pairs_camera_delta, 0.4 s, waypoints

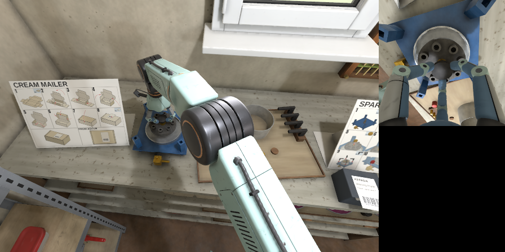R -118 -34 770, 0 58 82, 76 -53 38, 36, tips 0 -25 144, 23 14 145, -21 14 144. Base. Camera 1545, 0 -59 -81

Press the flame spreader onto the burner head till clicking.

position x=+0 y=+6 z=+9 rotation rx=-0.5 ry=-0.1 rz=+0.0 grip=-15 thumb thumb_x=+0 thumb_y=+38 thumb_z=-26 index index_x=-47 index_y=-28 index_z=-46 middle middle_x=+45 middle_y=-27 middle_z=-44 | base forward=+0 left=+0 turn_left=+0.0
